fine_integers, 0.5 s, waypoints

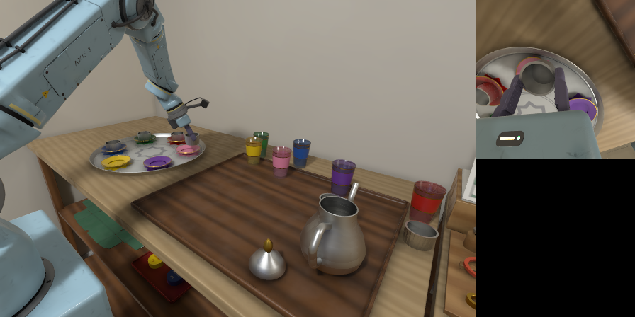R 633 215 82, 37 -22 -90, -50 -86 0, 52. Base. Camera 104 -438 346, 70 60 -39, 65 -76 0
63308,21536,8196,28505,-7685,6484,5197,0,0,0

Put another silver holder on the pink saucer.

63588,24720,5602,28617,-7428,6528,4213,7,-14,-1
